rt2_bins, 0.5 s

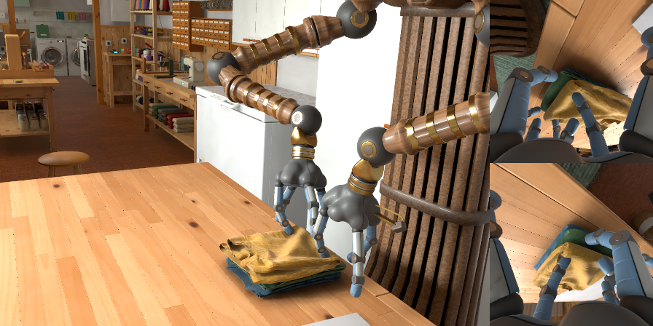R 505 31 923, 25 25 -94, 29 90 32, 195, tips 0 -142 158, 50 0 179, 0 120 174, -15 0 179. L 518 181 923, 8 -27 -96, 40 89 -22, 195, tips 0 141 158, 50 0 179, 0 -121 173, -15 0 179. Base. Camera 1269 926 1440, -53 -80 -28, -84 55 3

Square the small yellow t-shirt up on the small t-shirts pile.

0 128 128 127 128 128 128 0 128 128 128 128 128 128 128 128 128 128 128 128 129 128 127 128 128 128 0 128 128 128 128 128 128 128 128 128 128 128 128 128 128 128
